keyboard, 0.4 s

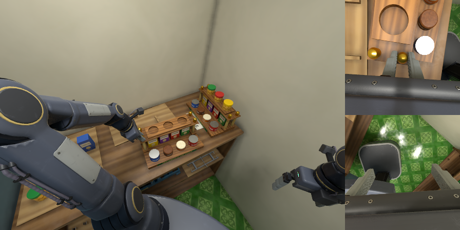R 397 493 121, 0 100 0, 92 0 -39, 110. L -154 577 396, 34 93 18, 46 0 -89, 20. Base. Head 23 46. Camera 726, 0 73 69, 100 0 0

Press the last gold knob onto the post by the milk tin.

L> z11
